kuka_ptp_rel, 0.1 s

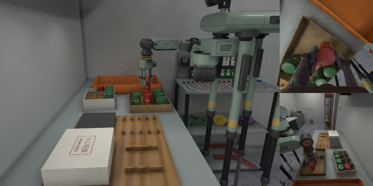R joints 103 107 -76 124 -68 92 -101, 525 -226 114, 0 0 -100, -82 -58 0, 47. Torso joints 585. Base. Camera 620 1063 440, -4 -95 -30, -100 4 -1

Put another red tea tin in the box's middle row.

PTP_REL {A1 -1.26, A2 0.93, A3 1.17, A4 -1.98, A5 1.25, A6 1.16, A7 -0.32}
GRIP(42.3)
